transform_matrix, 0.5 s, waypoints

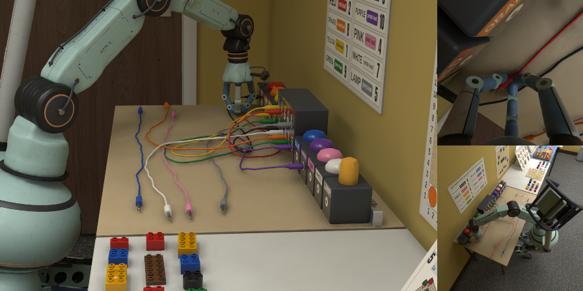R 588 166 753, 4 -1 -100, -100 -4 -4, 7, tips 0 -14 145, 9 9 144, -4 8 142. Base. Camera -372 -1710 1292, 41 86 -29, 90 -43 1
matrix: 0.040 -0.998 0.044 0.588 -0.999 -0.041 -0.013 0.166 0.015 -0.044 -0.999 0.753; gripper: 0.007; thumb: 0.000 -0.014 0.145; index: 0.009 0.009 0.144; middle: -0.004 0.008 0.142
base: 0.000 0.000 0.000

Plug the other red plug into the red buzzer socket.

matrix: -0.138 -0.990 0.027 0.576 -0.990 0.137 -0.010 0.172 0.006 -0.028 -1.000 0.777; gripper: 0.005; thumb: 0.001 0.009 0.131; index: -0.007 -0.010 0.129; middle: 0.001 -0.009 0.134
